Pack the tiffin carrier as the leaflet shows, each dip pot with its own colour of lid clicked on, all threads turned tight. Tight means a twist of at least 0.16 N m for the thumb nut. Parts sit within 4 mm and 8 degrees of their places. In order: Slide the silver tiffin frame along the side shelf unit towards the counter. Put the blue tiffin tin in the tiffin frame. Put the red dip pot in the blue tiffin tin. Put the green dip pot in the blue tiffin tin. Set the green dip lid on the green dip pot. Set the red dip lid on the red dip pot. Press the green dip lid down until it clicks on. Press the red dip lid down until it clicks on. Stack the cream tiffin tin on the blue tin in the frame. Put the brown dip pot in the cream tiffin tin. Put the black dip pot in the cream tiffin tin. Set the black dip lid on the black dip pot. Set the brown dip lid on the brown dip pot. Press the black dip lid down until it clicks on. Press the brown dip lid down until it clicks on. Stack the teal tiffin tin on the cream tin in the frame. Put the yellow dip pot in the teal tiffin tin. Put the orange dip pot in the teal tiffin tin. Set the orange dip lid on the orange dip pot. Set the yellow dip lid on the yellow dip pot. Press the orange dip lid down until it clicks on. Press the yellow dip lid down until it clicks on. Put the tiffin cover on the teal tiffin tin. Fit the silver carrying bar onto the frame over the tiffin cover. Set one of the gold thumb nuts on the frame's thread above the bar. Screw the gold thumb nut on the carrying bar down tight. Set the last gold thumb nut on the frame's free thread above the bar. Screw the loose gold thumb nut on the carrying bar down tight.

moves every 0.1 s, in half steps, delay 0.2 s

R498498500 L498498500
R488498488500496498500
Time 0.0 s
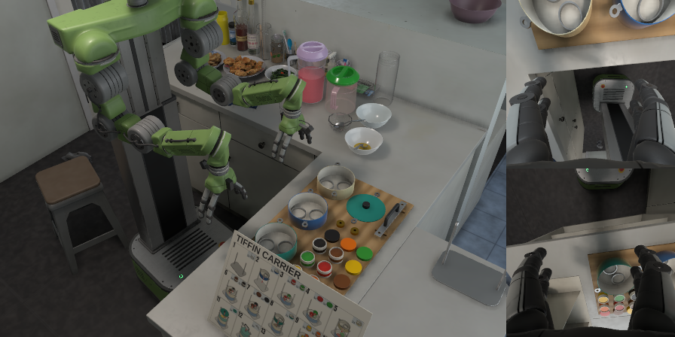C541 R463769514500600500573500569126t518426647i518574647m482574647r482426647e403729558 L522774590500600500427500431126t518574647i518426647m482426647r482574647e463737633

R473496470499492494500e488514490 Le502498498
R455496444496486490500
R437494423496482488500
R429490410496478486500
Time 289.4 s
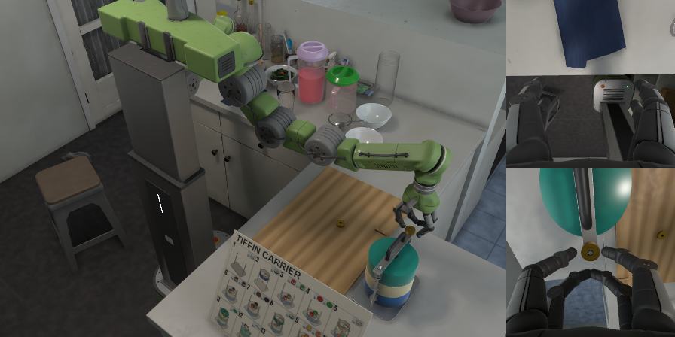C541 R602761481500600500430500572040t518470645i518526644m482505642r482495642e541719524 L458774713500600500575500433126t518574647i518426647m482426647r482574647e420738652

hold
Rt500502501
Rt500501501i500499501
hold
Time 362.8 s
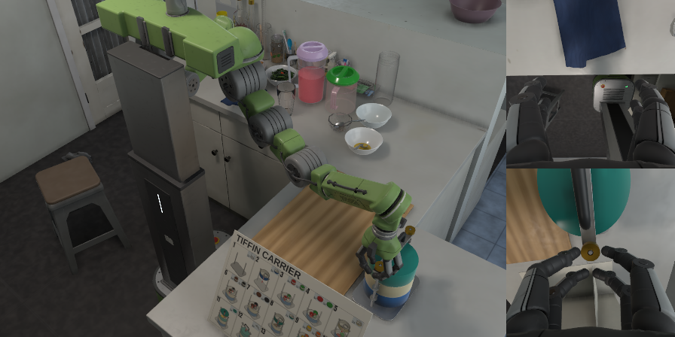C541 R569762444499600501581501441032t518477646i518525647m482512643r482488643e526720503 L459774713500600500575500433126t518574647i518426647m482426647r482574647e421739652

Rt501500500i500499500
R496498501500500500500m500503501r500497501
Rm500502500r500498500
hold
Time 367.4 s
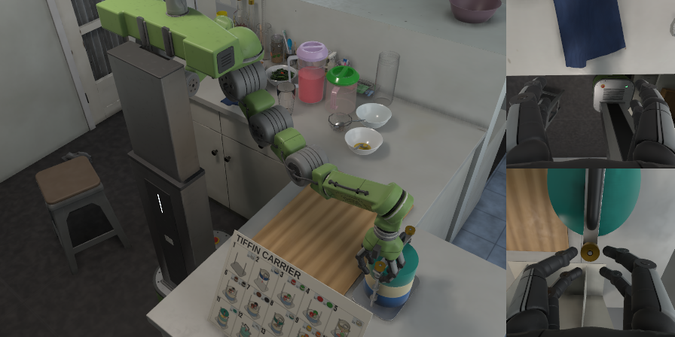C541 R569762444499600501580501441035t518475647i518525647m482523647r482477647e526720503 L459774713500600500575500433126t518574647i518426647m482426647r482574647e421739652

Rt500507500i500493500m500492500r500508500
R496498501t500510501i500491501m500497501r500503501
R496498501500502498500t500505500i500494500m500496500r500504500
Rt500502499i500498499
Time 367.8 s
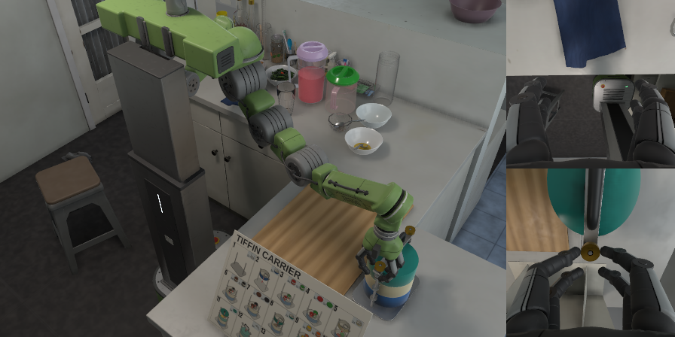C541 R569761444499600500580501440024t518480647i518520647m482517647r482482647e526720503 L459774713500600500575500433126t518574647i518426647m482426647r482574647e421739652

R496500501500502500500t500511494i500484493m500485494r500515494
R496500501500504500500t500521491i500471486m500473487r500527487
R496498501500508500500t500527487i500463480m500468481r500533481
R494496503500514500500m500477486r500523486
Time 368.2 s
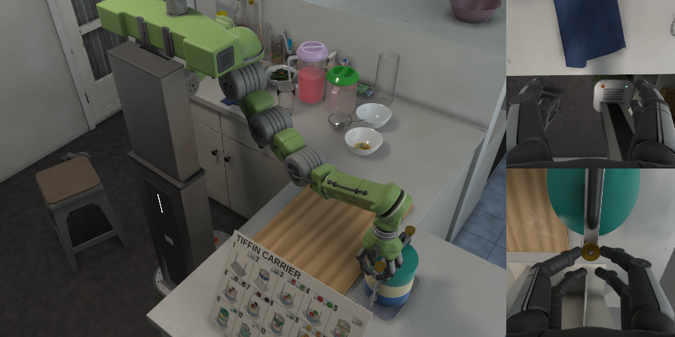C541 R568762444500600500579500439022t518482646i518520646m482510644r482490644e525721503 L459774713500600500575500433126t518574647i518426647m482426647r482574647e421739652

R494496503500520500500i500463480m500477486r500523486
R494496503500520500500
R496496503500514500500
hold
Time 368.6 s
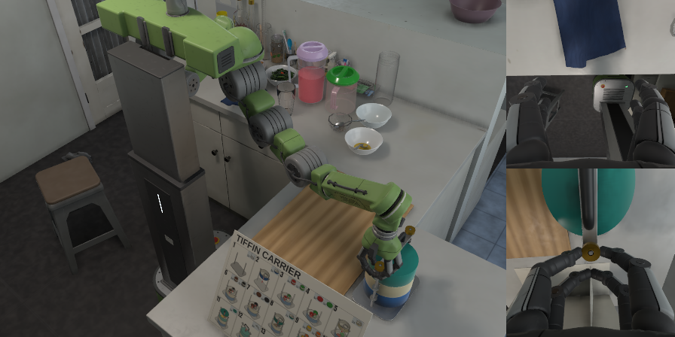C541 R568762444500600501573501431021t518483646i518519646m482505642r482495642e525721504 L459774713500600500575500433126t518574647i518426647m482426647r482574647e421739652

R496496501
hold
Rt501507496i500483493
Rt500486499i500508499
Rt500488498i500507499
Rt500487499i500507499
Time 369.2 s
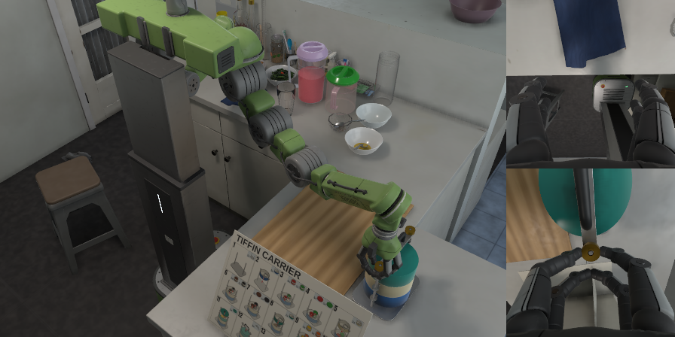C541 R568762444500600500570501429022t517481646i518519646m482505642r482495642e525722504 L459774713500600500575500433126t518574647i518426647m482426647r482574647e421739652

Rt500491500i500510500
Rt501497501i500507501
Rt501501502
Ri500501501
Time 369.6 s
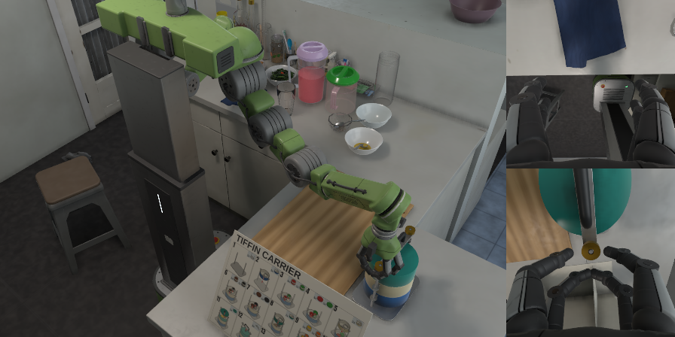C541 R568761444500600500570501428048t517466645i518530645m482505642r482495642e525721504 L458774713500600500575500433126t518574647i518426647m482426647r482574647e421739652

hold
hold
hold
R496472503t500503500i500497500m500497498r500503498
R499446504t500501500i500500501m500527505r500473505
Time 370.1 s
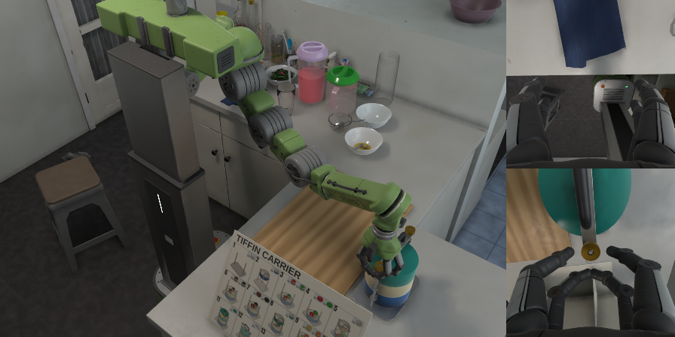C541 R568761444500600501570501428047t518469647i518531646m482505642r482495642e525721504 L459774713500600500575500433126t518574647i518426647m482426647r482574647e421739652

R500422514498496500500m500527505r500472505
R503420534500492500500t500499500i500501500m500524504r500476504
R518434562500486500500t500499500
R534456586502480500500
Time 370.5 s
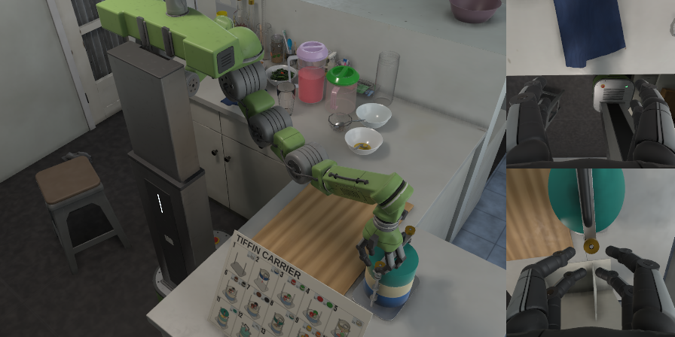C541 R568753445500600500570500429045t518470647i518531647m482521646r482479646e526717504 L459774713500600500575500433126t518574647i518426647m482426647r482574647e421739652

R549480602502476502500m500501500r500499500
R554494607502476502500
R556504607502476502500m500499500r500501500
R556508607502476500500
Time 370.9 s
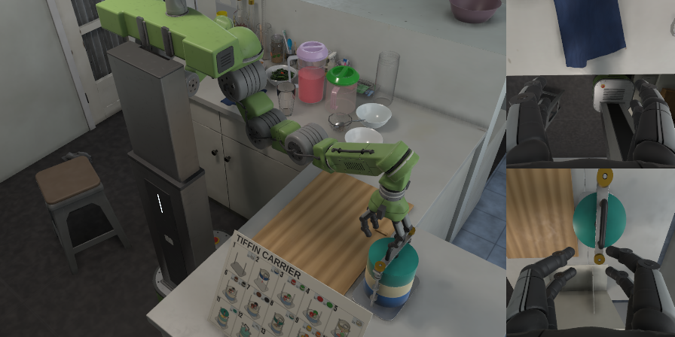C541 R574743460500600500579500438046t518469647i518531646m482532647r482468647e527708514 L458774713500600500575500433126t518574647i518426647m482426647r482574647e421739652

R556514607502476500500
R555520605502476500500
R555524603502476500500
R555528603502476500500
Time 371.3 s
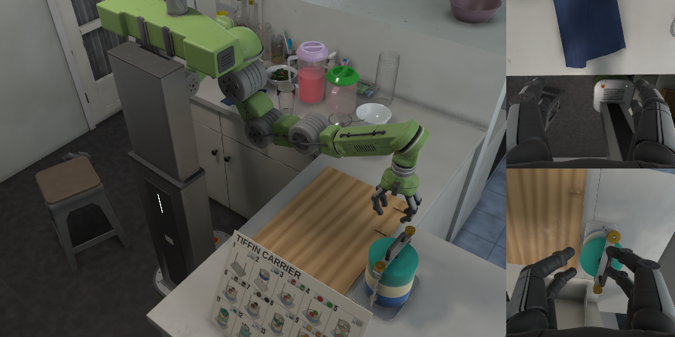C541 R588745485500600500589500454046t518469647i518531646m482531647r482469647e531711530 L459774713500600500575500433126t518574647i518426647m482426647r482574647e421739652

R553530601500478500500
R552528599500478500500
R544524586502480500500
R535518567502484500500
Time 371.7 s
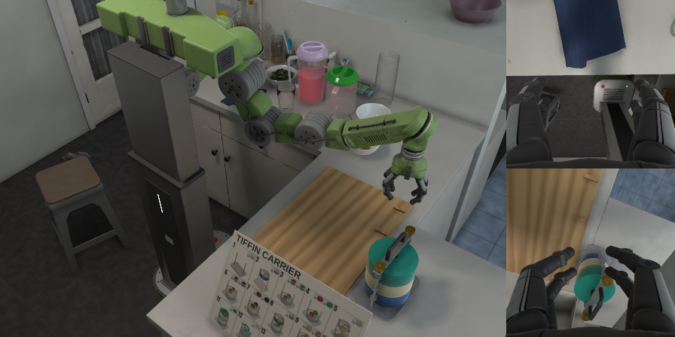C541 R599751506499600499595500469046t518469647i518531646m482531647r482469647e536717540 L459774713500600500575500433126t518574647i518426647m482426647r482574647e421739652

R521512543502490498500
R512506526500494498500
R502502512
R499498504
